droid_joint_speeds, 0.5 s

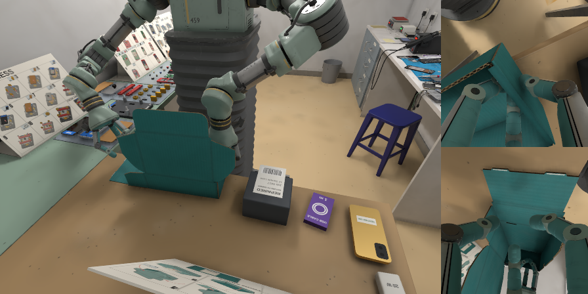R joints 33 45 -44 102 92 -79 -94, 495 -187 86, 22 50 -84, -89 45 3, 44, tips 0 -30 146, 26 15 146, -26 15 147. L joints 86 28 -124 102 95 -66 11, 448 149 50, 0 0 -100, -6 100 0, 3, tips 0 14 145, 4 -5 145, -6 -5 144. Torso joints 484. Base. Camera 984 330 555, -75 -26 -61, -29 95 -4

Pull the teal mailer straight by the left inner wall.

[0.00, 0.00, 0.00, 0.00, 0.00, 0.00, 0.00, 0.69, 0.000, 0.000, 0.000, 0.000, 0.000, 0.000, 0.000, 0.000, 0.000, 0.00, 0.07, -0.01, 0.05, -0.03, 0.00, -0.12, 0.80, -0.002, 0.000, -0.002, 0.002, 0.002, 0.001, 0.000, 0.000, 0.000, 0.000, 0.000, 0.000, 0.000]
